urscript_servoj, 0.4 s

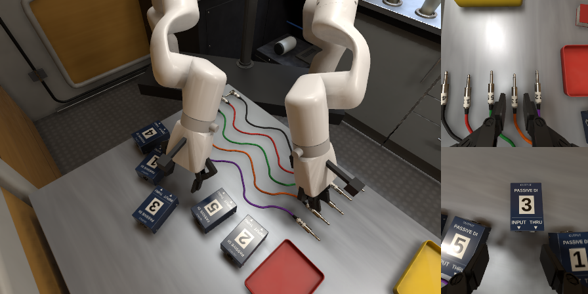R joints 41 33 -15 87 -21 43 63, 695 -56 78, 46 -18 -87, -35 -94 0, 79. L joints 35 24 -28 102 -20 45 76, 674 287 72, 29 37 -88, 79 -61 0, 28. Camera 991 103 632, -59 -12 -80, -21 98 1
servoj([0.7073, 0.5838, -0.2666, 1.5119, -0.3647, 0.7513, 1.0990]) # right
rq_move(29) # right
servoj([0.6183, 0.4254, -0.4921, 1.7830, -0.3422, 0.7775, 1.3197]) # left
rq_move(175) # left

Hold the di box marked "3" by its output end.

servoj([0.6267, 0.6615, -0.2524, 1.4076, -0.3237, 0.7492, 1.0159]) # right
servoj([0.6167, 0.4404, -0.4913, 1.8002, -0.3446, 0.7476, 1.3321]) # left
